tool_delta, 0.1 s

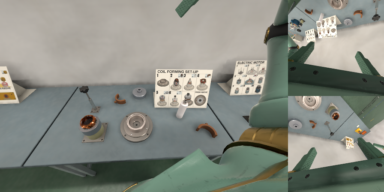R 53 -8 228, -64 76 16, -50 -25 -83, 110. L -325 10 125, 53 64 56, -75 4 67, 110. Base. Camera 617, 0 69 72, 100 0 0

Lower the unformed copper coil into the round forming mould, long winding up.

R500487523496499497500 L514507516501497501500
